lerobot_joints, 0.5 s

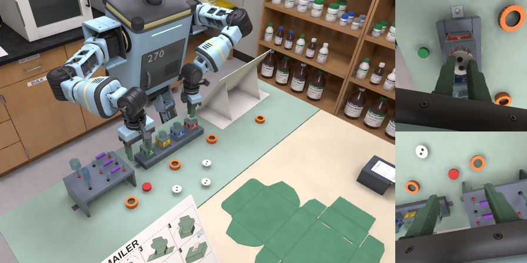R joints 107 62 -85 81 90 -98 19, 504 -459 262, 0 0 -100, 0 -100 0, 65. L joints 116 -2 -116 102 -82 61 -11, 341 -60 124, 0 -1 -100, 94 -33 0, 18. Torso joints 493. Base. Camera 1202 -889 1044, -53 54 -65, 70 71 2
{"right_j1.pos": 106.5, "right_j2.pos": 61.7, "right_j3.pos": -84.8, "right_j4.pos": 80.9, "right_j5.pos": 90.2, "right_j6.pos": -98.1, "right_j7.pos": 19.1, "right_grip.pos": 59, "left_j1.pos": 115.8, "left_j2.pos": -1.5, "left_j3.pos": -116.2, "left_j4.pos": 101.6, "left_j5.pos": -82.1, "left_j6.pos": 61.4, "left_j7.pos": -11.0, "left_grip.pos": 16, "t1.pos": 492.8, "forward.pos": 0.0, "left.pos": 0.0, "turn_left.pos": 0.0}

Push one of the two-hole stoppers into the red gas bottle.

{"right_j1.pos": 106.8, "right_j2.pos": 61.5, "right_j3.pos": -84.7, "right_j4.pos": 80.4, "right_j5.pos": 90.2, "right_j6.pos": -98.2, "right_j7.pos": 18.8, "right_grip.pos": 59, "left_j1.pos": 114.3, "left_j2.pos": -2.2, "left_j3.pos": -117.5, "left_j4.pos": 100.6, "left_j5.pos": -83.5, "left_j6.pos": 60.4, "left_j7.pos": -10.8, "left_grip.pos": 16, "t1.pos": 491.6, "forward.pos": 0.0, "left.pos": -0.1, "turn_left.pos": 0.0}
